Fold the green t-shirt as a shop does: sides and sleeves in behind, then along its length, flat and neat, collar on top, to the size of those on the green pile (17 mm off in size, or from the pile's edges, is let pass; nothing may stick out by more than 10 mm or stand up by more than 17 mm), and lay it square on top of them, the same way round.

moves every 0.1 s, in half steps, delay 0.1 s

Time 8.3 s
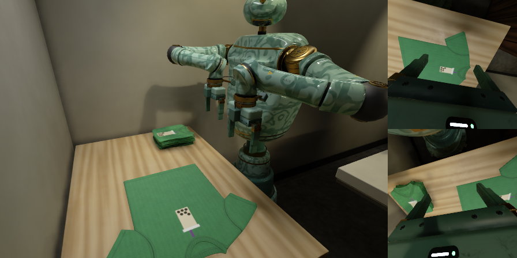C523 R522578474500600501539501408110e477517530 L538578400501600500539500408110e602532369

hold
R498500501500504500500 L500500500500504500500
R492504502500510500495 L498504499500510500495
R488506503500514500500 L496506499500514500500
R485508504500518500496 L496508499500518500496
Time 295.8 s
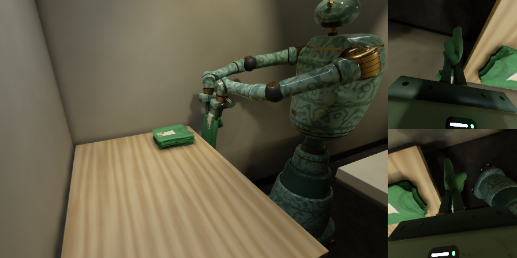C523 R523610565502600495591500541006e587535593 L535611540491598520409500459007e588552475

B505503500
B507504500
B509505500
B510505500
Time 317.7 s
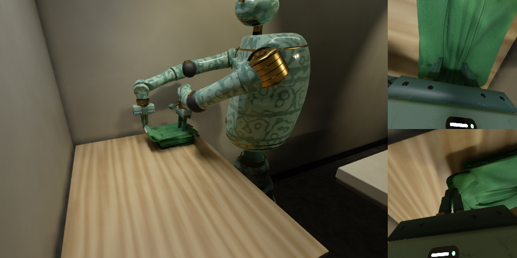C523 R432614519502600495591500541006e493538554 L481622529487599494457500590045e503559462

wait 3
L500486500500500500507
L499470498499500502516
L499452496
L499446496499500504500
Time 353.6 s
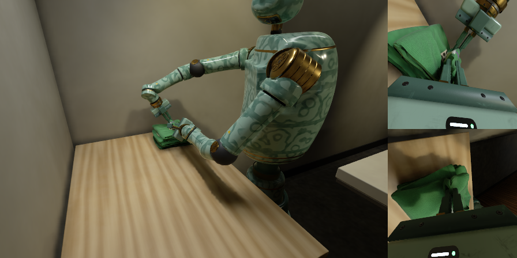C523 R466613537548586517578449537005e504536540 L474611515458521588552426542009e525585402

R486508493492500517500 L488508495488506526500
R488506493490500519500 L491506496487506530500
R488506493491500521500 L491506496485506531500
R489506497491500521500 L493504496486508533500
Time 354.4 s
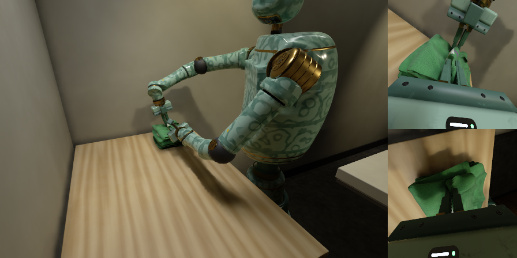C523 R461616535525597507588475541006e510534554 L470614514458520589580463546009e523584402

R493506498490500519500 L496504499487506528500
R495508497490500519500 L496506499488506526500
R495508497490500517500 L497506497488506526500
R495506497492498517500 L497506497488504524500
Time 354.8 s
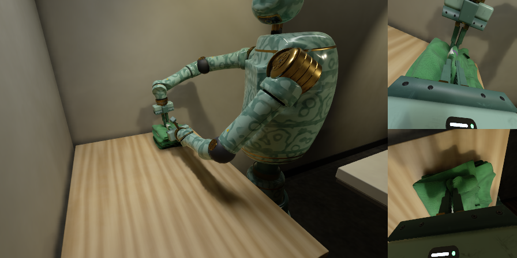C523 R460617535512599500590489542006e515534562 L469615514459520589588483545009e523583403

R495506497493498514500 L495506497489504521500
R498506499496500509500 L498506499493502512500
L498504499
hold
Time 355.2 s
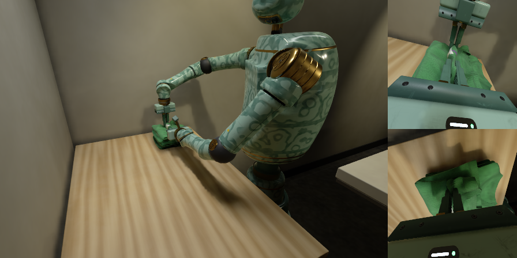C523 R459617534503600496590499543006e518535566 L469615513459520589591499542009e523584403

hold
hold
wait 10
R500494500498498501500 L499494498
R502484501 L500482500497498503500
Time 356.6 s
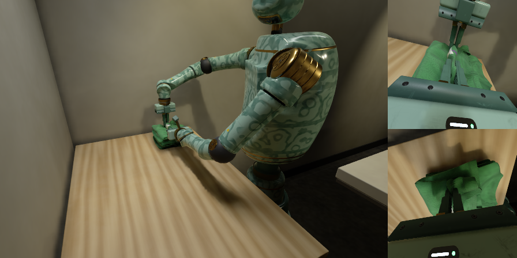C523 R459617534503600496590499543006e518535566 L469615513459520589591499543009e523583403

R502476501 L502474499
R502472501 L504470501
R502466501 L504466501
R502464501 L502464501e476480488
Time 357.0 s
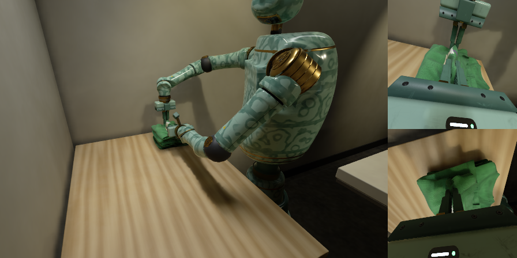C523 R460613534502600495590500543005e519533568 L469610513457521588590501544009e518580400

R502462499 L502462499e476478488
R499460498 L500460500e474474488
R495458497 L495456497500502500500e470470489
R491456496 L493456496e470468487
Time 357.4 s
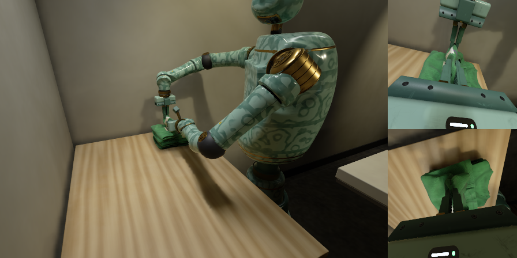C523 R460605534502600495590500543005e520528570 L469603513457521588590501544009e513575398

R486456493 L488454493e468464488
R483456490 L483456492
R479460489 L479460489
R476466488 L477464490
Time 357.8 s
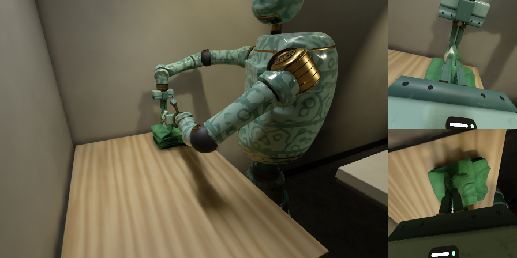C523 R457596533502600495590500543005e519524569 L466594512458521588590501543009e507568395

R472470487499500504500 L472468487499500502500
R467472484498500507500 L469472485497502505500
R462476483496500509500 L464478482496502509500
R460480481495500512500 L462482481496502509500
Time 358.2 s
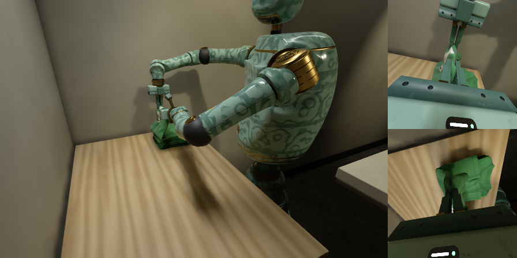C523 R451590531500600494590502543005e515521565 L460587509458521588590502543009e502561393

R460488481495500512500 L460488480495502512500
R460496480495500512500 L460496481495502512500
R460506481495500512500 L462506481495504512500
R462512483495500514500 L464510482495504512500
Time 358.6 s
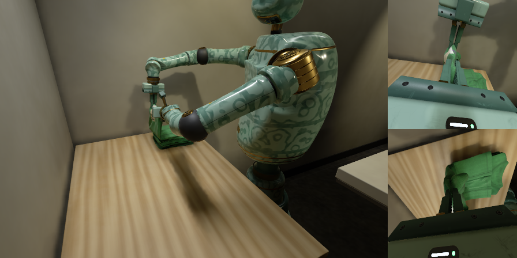C523 R443587526493599491590510543005e512522560 L452585506458521588591510541009e500557391

R474516488497500511500 L474514486496502509500
R486518493498500507500 L488518493497500505500
R498522499 L498524499
R502524499 L504526501
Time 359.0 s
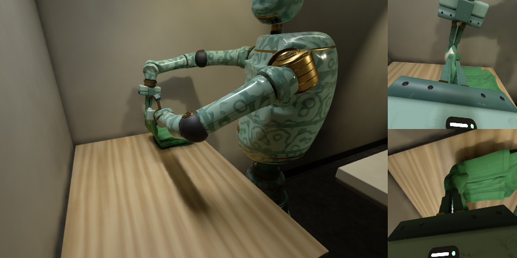C523 R437590524487598488589517543005e511525558 L446588503458521588591517539009e500558391

R509528502 L509528502
R512526505 L511528503
R509516504 L509516504501500502500
hold
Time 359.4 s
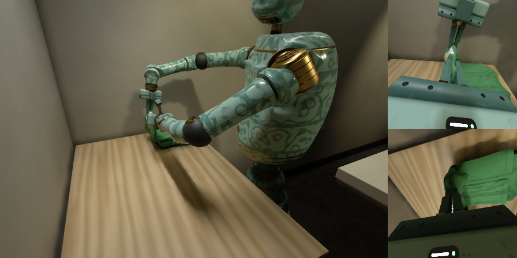C523 R438596524486598488589518543005e511528558 L448594503458522588590517539009e503563393

R502500499
hold
hold
hold
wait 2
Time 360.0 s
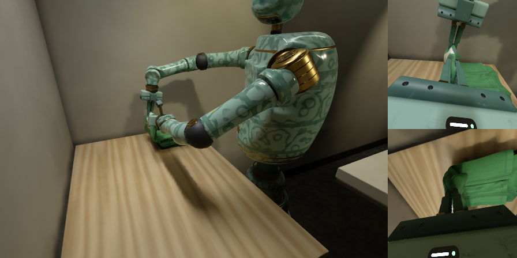C523 R438597524487598488589518543005e512529559 L448594503458521588590517539009e504564393

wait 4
R504500501503502495500 L504500501504500493500
R509500504504502491500 L507500502507498486500
R510498506505500488500 L509498504508496483500
R510498506507500486500 L509498504508496483500
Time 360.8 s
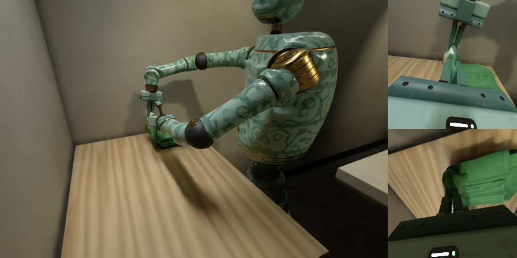C523 R439597525491599489590513542005e511528557 L449595504458521588591510541009e504564393

R512498505507500486500 L509498504510496481500
R512498505507500488500 L509498504509496479500
R512500505507500488500 L509498504509496479500
R512500505505500488500 L509500504509494479500
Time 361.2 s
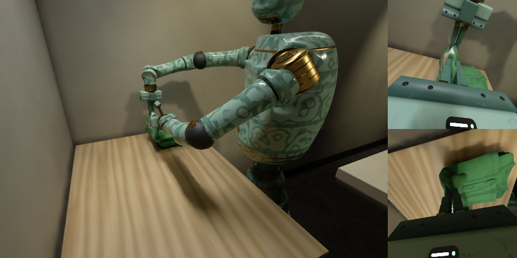C523 R442597526501600495590501543005e508526553 L451594505458521588590493544009e504565393

R512500505505500488500 L507500504511494479500
R512500505507500488500 L509500504511494479500
R512498505507500488500 L509500502512496476500
R512498505505500488500 L509500502512494474500
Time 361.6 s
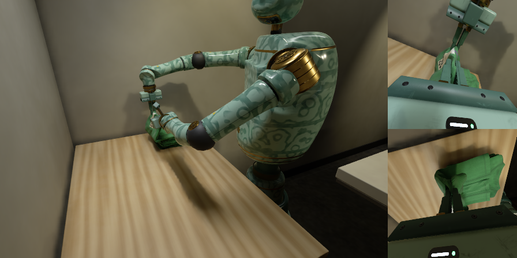C523 R444597527509600498590493543005e507526550 L452595506458521588586478546009e505566394

R512500505505500488500 L507502502512494474500
R514502505505500488500 L507502504512494474500
R514502505506500490500 L507504502512494474500
R512502505504500491500 L509504504513494472500
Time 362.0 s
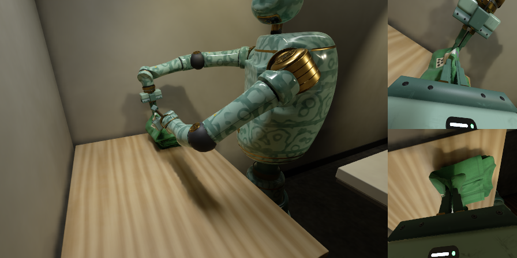C523 R446598528517598502589483542005e505526545 L454595506458521588576456547009e507568394

R512506505504500491500 L509508504513494472500
R512508507504500491500 L507510502513494472500
R514510505506500490500 L507512502513492472500
R512510505504500493500 L509510504513492472500
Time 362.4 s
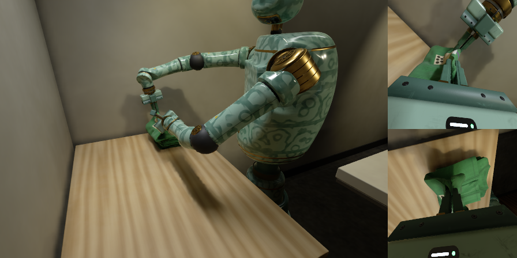C523 R448599530523597505588477542005e504527543 L455597507458521588565439545009e508570395

R512512505504500493500 L509512504512494474500
R512512505 L507514502511496479500
R511516503503500495500 L504516501510496481500
R510518506 L507520502508496481500
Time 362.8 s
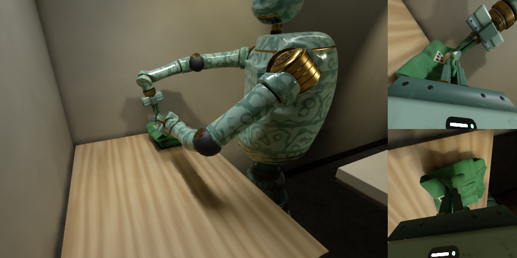C523 R450602531527596507587473541005e504528541 L456600508458521588552425542009e510572396

R509522504 L509524502508496483500
R507524504 L507524502507496486500
R507524502 L504524501504498491500
R504522501 L502522501
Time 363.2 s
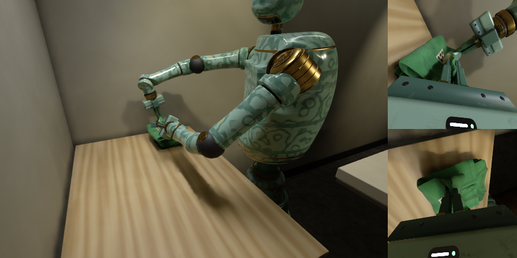C523 R452607531528596507587471541005e504531541 L458605508458521588542418539009e513575398

R500520500 L500522500498500507500
R498520499499500502500 L500520500492502517500
R498520499499500504500 L502516499490504523500
R498516499497500505500 L502514499487506528500
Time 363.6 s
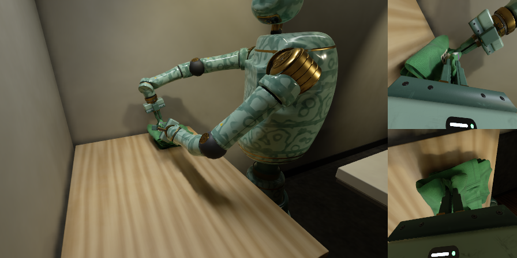C523 R452611531527596507587472541005e504534540 L457610508458521588548423541009e515577400

R498512499498500507500 L502512499487506528500
R499508498498500507500 L502508501487506528500
R500508500496500507500 L504504501487508528500
R500506500496500509500 L507502502485508531500
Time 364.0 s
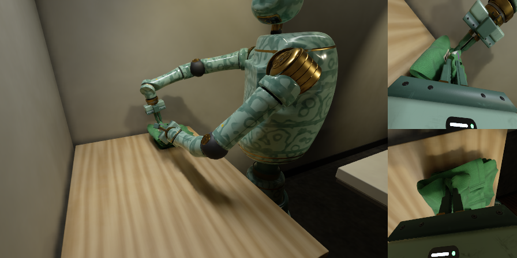C523 R451614531522597505588478542005e506535543 L458612509458521588566440546009e517579401

R502506501494500510500 L507502502485506531500
R502504501494500510500 L507502504487506530500
R504504501494500510500 L507502502487506528500
R502502499496500509500 L507504502487506528500
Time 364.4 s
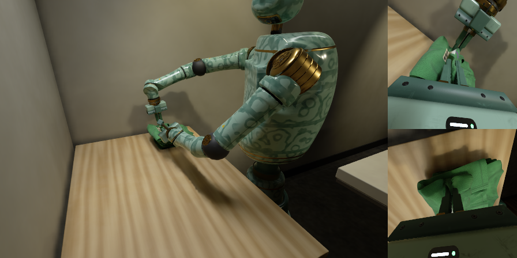C523 R452615531515599501589486542005e508535550 L459613509458521588579461547009e518579402

R502502501496500509500 L507504502488506526500
R504504501496500509500 L507502502490506523500
R507504502496500509500 L509502504490506523500
R507504504496500507500 L512502505490506523500
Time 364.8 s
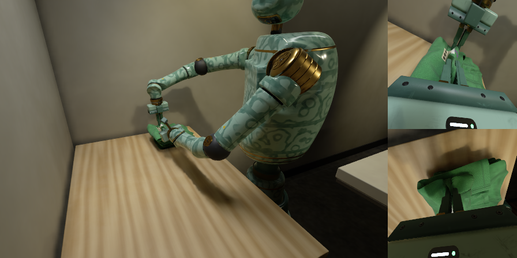C523 R452616532510600499590492543005e510535554 L460613510458521588586477546009e519580402

R509502504496500507500 L514502505489504521500
R511502503496500507500 L514504507490504519500
R512502505496500507500 L514504507492504517500
R512502505497500505500 L514502507492504517500
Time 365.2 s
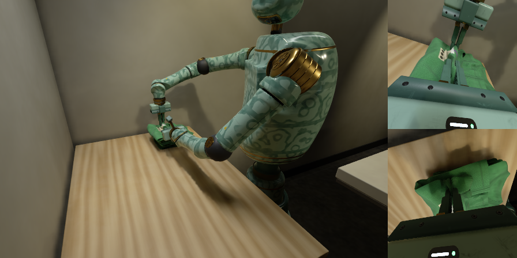C523 R454616533504600496590498543005e515535561 L463614511458521588590495544009e520582403

R507502502499500502500
hold
hold
hold
hold
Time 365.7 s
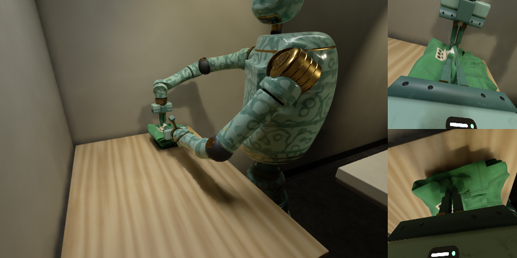C523 R455616533503600495590499543005e516535563 L464614512458521588590499543009e521582403

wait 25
R500494500 L500494500501500498500
R500488500502500499500 L499488498503500495500
R500482500503500497500 L498482499504498491500
R499480498502500493500 L495480497505496488500
R496476499502500493500 L495478497508496483500
